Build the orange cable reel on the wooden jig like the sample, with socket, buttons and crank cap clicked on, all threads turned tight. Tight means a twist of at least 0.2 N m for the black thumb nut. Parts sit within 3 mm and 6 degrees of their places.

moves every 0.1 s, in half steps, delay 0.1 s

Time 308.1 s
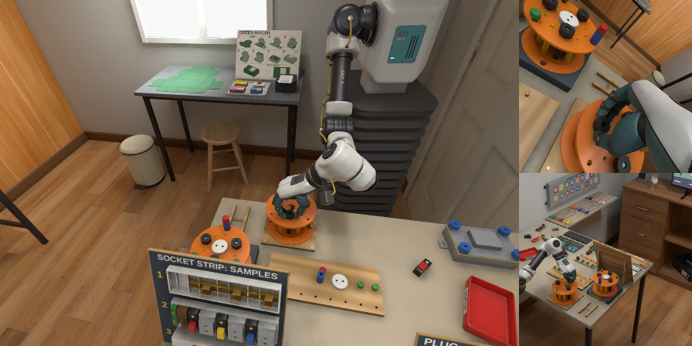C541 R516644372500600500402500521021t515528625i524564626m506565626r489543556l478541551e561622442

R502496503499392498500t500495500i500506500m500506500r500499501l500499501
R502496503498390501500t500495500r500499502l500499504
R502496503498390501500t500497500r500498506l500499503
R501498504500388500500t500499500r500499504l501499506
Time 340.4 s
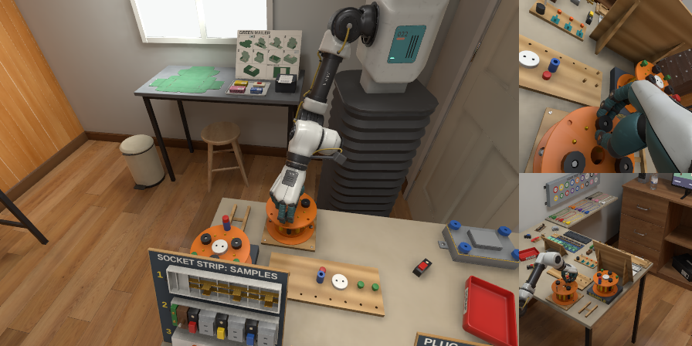C541 R517645372500600500451500413017t516532623i524563624m506566625r490543556l478542551e542628466

R501494504t495498500i500501500m500501500
R501492504t496496500i500503500m499503500
R500492503t497495500i500505500m500504500
Rt500492500i499507500m500505499r500498504l500498504
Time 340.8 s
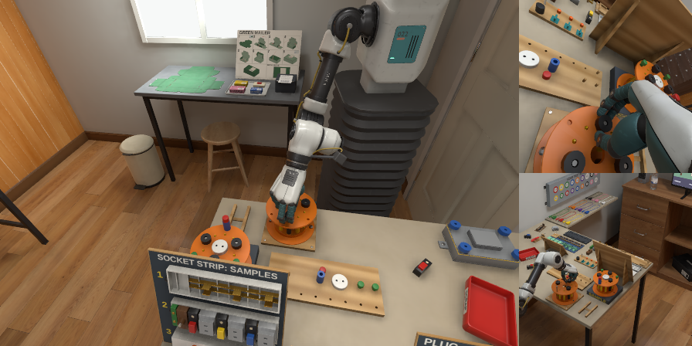C541 R517645372500600501450501413025t512528623i525567625m506570625r490543556l478542551e542628466

Rt502494501i499507501m500503500r500499503l500499503
Ri499503501m501500500r500498506l501498505
Ri500500501r500500504l500500503
Ri500498500r500500504l500500503
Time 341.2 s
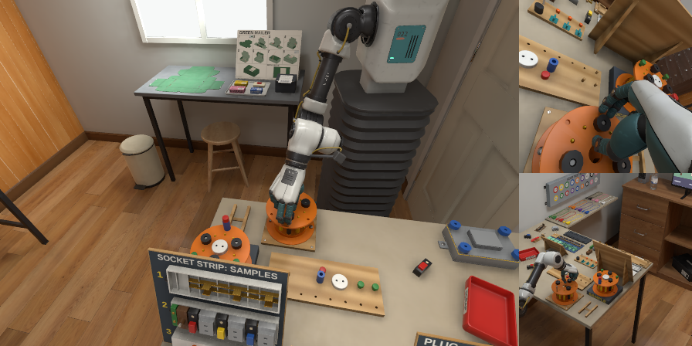C541 R517644373500600501450501413035t514522624i524572626m507572625r490541562l478540556e542628466

R504496499t501500500m500499500r500500502l500500502
R504496499r500500502
Rl501500501
Rr500500502
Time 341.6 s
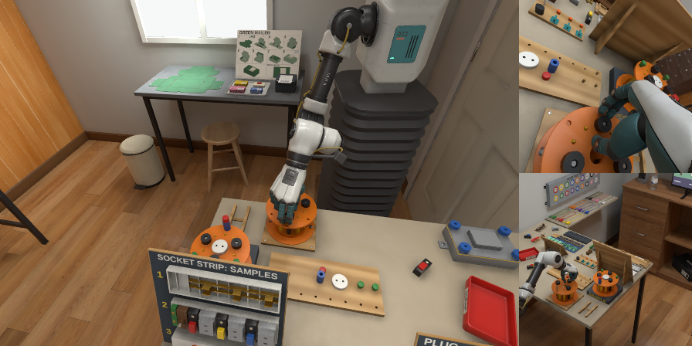C541 R517644372500600501450501413034t515522624i524571626m507571625r490541565l479540558e542628465

Rr500499501l500500501
Rl500499501
R503486500t500503500i500498500m500499500
R504466499t501514497i499492498m499493498r500500498l501500499
R519462483498496501500t500506499i500496499m500497499r499500500l501500500
R545478456500490500500t501515496i499492498m500492498r500500498l500500498
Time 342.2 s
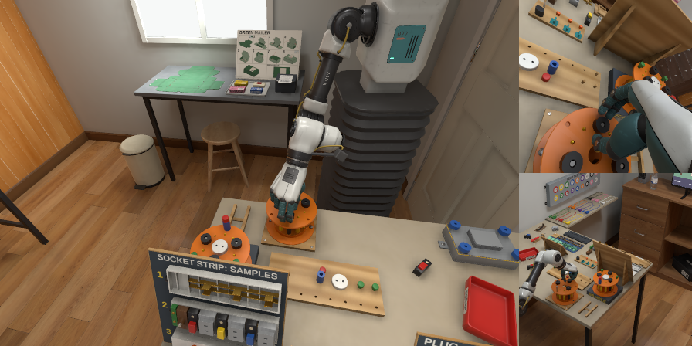C541 R517640372500600500450500413021t515530623i523566624m506567624r490540565l479539559e543628462

R564504436500486500500t500494502i501503501m500502502r500500501l500500501
R571524428500484500500
R571538428500484500500r500500502
R570540430498486501500m500501500
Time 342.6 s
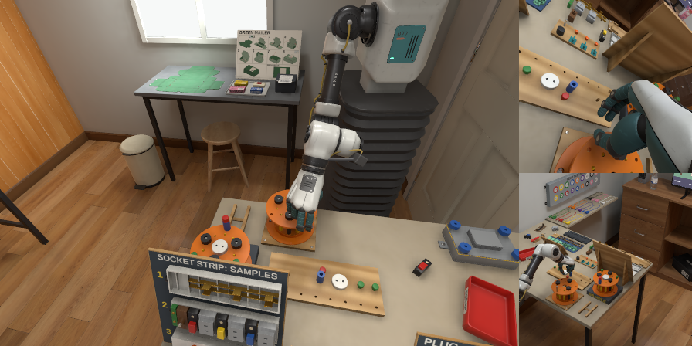C541 R531643358500600501460501408025t515528624i524568625m506568626r490540566l479539559e559626450

R570542430498486501500
R571542431498484501500
R569540432498484501500
R564536436500484500500
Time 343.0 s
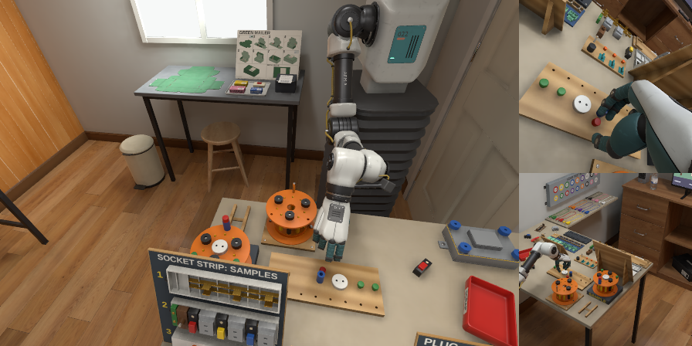C541 R546653343500600501471501404028t515526625i524568625m506568625r490540566l479539560e571621441

R553530447499486498500
R538520464497490500500
R526512478
R519508483
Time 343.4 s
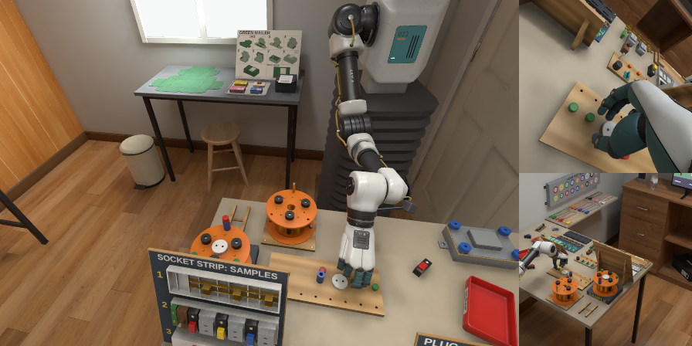C541 R556659333500600500479500402028t515526625i524568625m506568625r490540566l479539560e575617434

R514506489
hold
hold
hold
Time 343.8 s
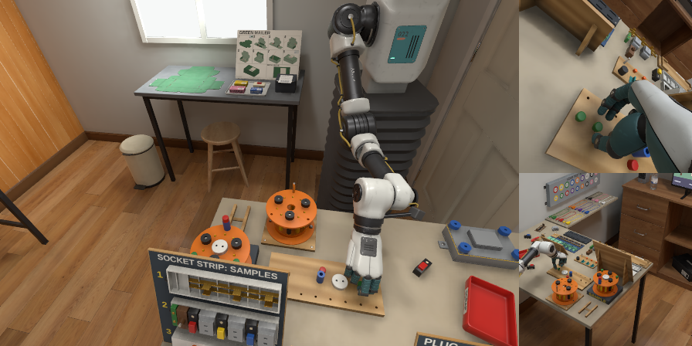C541 R558660331500600500479500402028t515526625i524568625m506568625r490540566l479539560e575616433

hold
hold
R500498503
hold
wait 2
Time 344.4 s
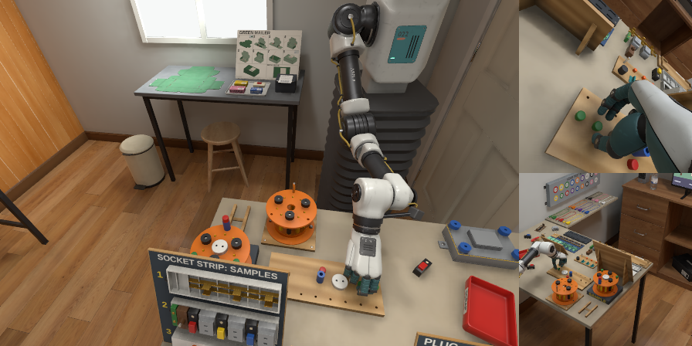C541 R558661331500600500479500402028t515526625i524568625m506568625r490540566l479539560e575616433

R501504502500498500500t500506500i500496500m500495500
R500512503
R498514501t500506500i500495500m500495500
R501510502t500505500i500495500m500495500
R503504500t500505500i500495500m500495500
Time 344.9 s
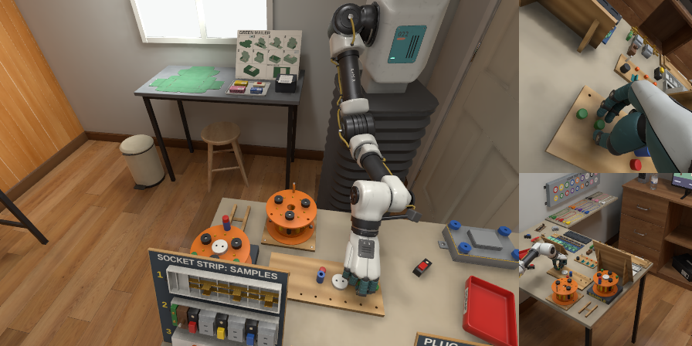C541 R557663331500600500480500402016t516532625i524563625m506563625r490540566l479539560e575616433

Rt499505500i500495500m500495500
Rt499501500i500495500m500497500
Rt500503499i499499500m500499499
Rt501508497i499498499m500497498r500500498l500500499
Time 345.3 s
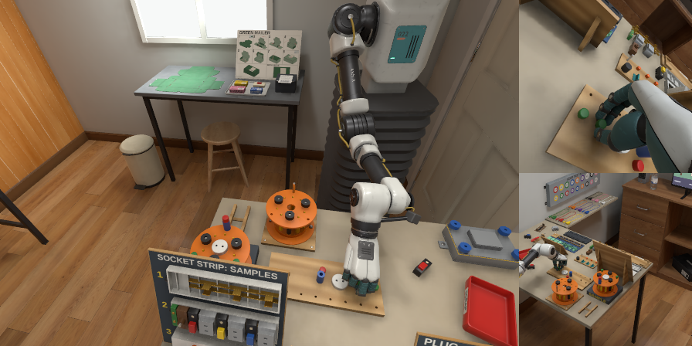C541 R557664331500600500480500402010t515534625i525559626m506559626r490540566l479539560e575616433

Rt501513496i499496498m500495497r500500497l500500497
Rt501512496i499495498r500500497l501500497
Ri499494498m500494498r500500497
R501494502r500500497l501501498
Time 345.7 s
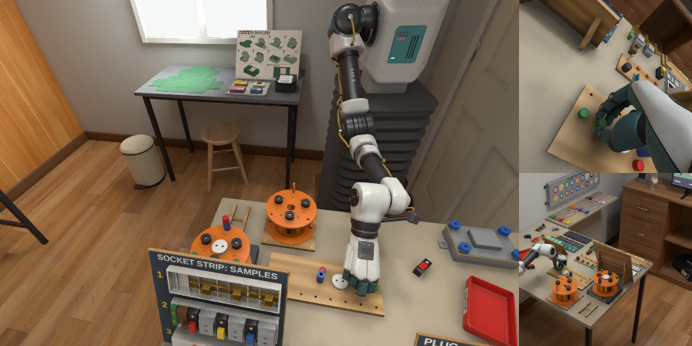C541 R558664331500600500480500402008t515536624i524560625m506559625r490540563l479539557e575616433

R501478502r500500497l500500498
R499458506r500500497l500500498
R490438520r500500497l500500498
R478428537
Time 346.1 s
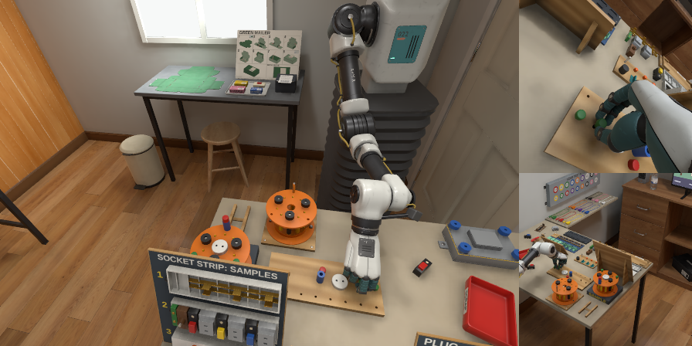C541 R557659331500600500480500402008t515536624i524559625m507559625r490540560l479540554e575617434

R464424555r500501498l500501498
R455430569
R451438577
R446444581r499501499l500501499
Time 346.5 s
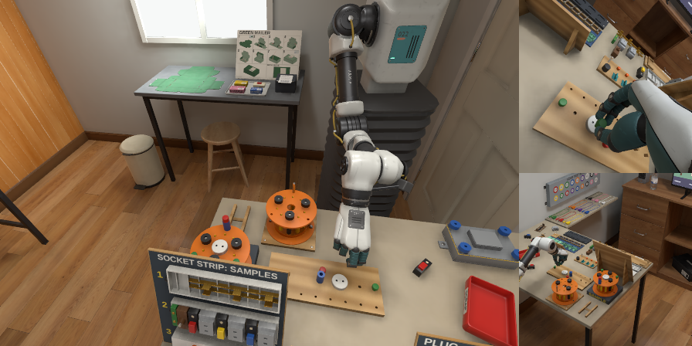C541 R548644343500600499480499402008t515536624i524559625m507558625r491541557l479541552e569622442

R444454585
R443464586
R443478586r500502499
R448494580
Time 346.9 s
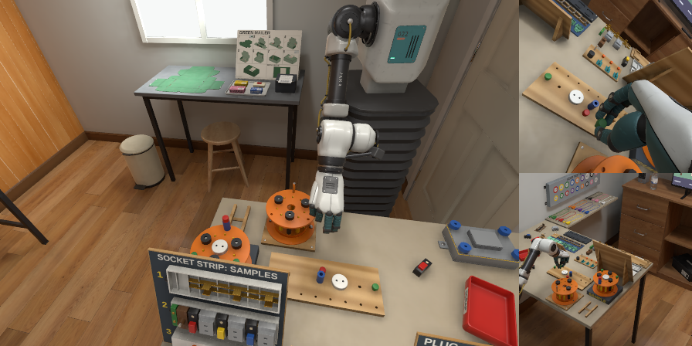C541 R536636361500600499480499402008t515536624i524559625m507558625r490542557l478542551e554627454

R465514557
R485526529
R497520510
R501508502
